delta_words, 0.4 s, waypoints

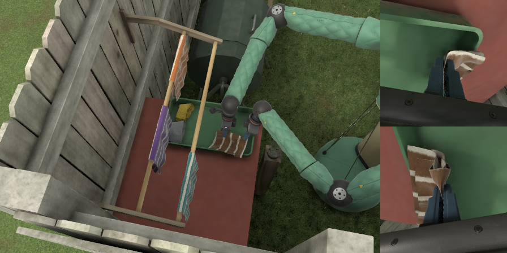R 42 1721 724, -14 93 -34, 18 36 91, 3. L 149 1715 703, -33 90 -29, -13 -35 -93, 4. Base. Camera 1820, -7 91 41, 100 8 0

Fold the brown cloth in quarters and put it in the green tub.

R right 5 down 36 away 25 tipnear 6 tipleft 1 close 3 L right 6 down 36 away 23 tipnear 6 ccw 1 tipleft 1 open 2 B500500500
